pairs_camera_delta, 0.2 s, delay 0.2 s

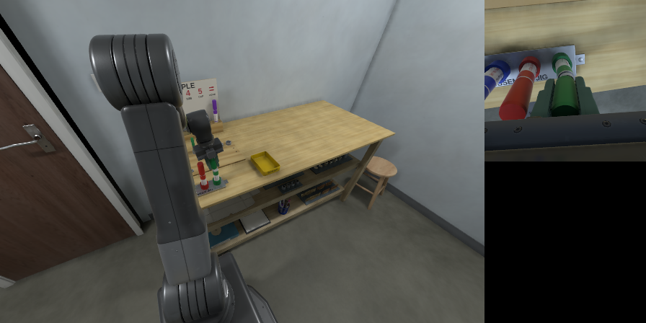R -128 17 785, 11 72 69, 89 -38 25, 26. Base. Camera 1471, 0 -76 -65

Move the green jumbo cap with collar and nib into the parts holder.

position x=+3 y=-8 z=-4 rotation rx=-2.8 ry=-4.1 rz=+4.8 grip=-25 | base forward=+0 left=+0 turn_left=-0.1
